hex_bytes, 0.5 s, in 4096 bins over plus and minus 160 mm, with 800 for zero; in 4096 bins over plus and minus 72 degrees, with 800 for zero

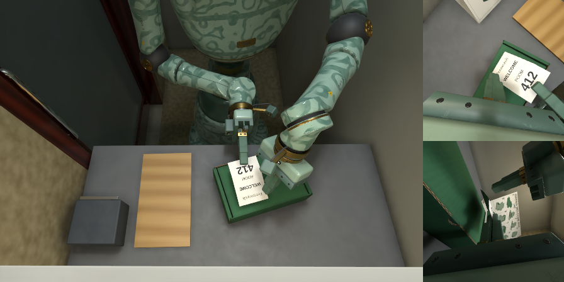R 68 626 246, 0 6 -100, 0 -100 -6, 0. L 121 608 169, -21 91 -36, -54 20 82, 0. Base. Camera 1597, -2 90 44, 100 2 0

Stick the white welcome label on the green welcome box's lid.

8E97EE7DF8008107FEFFF802805805800800800FFB800800800
